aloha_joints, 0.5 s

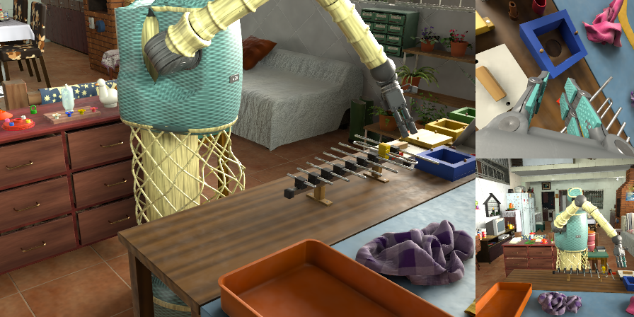R joints 128 -15 33 91 102 36 71, 817 170 129, 52 -8 -85, 31 -91 28, 32. Torso joints 636. Base. Camera 1285 -1587 706, -52 77 -37, 83 56 0
[2.242, -0.258, 0.573, 1.594, 1.779, 0.628, 1.240, 0.29, 0.636, 0.000, 0.000, 0.000]

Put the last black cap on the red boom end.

[2.241, -0.291, 0.579, 1.684, 1.340, 0.722, 1.955, 0.29, 0.635, 0.000, 0.000, 0.000]
